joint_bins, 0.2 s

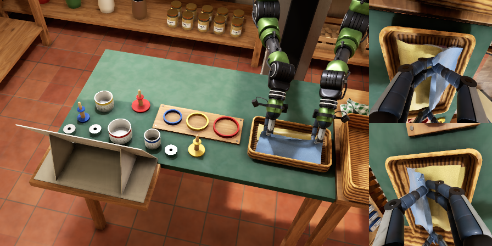R joints -14 19 74 -17 -44 -158, 676 -97 65, 18 0 -98, -98 1 -18, 0, tips 0 -15 143, 12 -1 144, -12 -3 144. L joints -15 20 73 -16 -44 -158, 678 85 65, 18 0 -98, 98 -1 18, 0, tips 0 13 141, 12 3 144, -12 5 143. Torso joints 748. Base. Camera 1642 -235 1187, -63 -13 -76, -22 98 1

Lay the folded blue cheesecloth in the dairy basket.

128 126 130 128 128 128 0 128 128 128 128 128 128 128 128 128 127 127 129 127 127 128 0 128 128 128 128 128 128 128 128 128 128 128 128 128
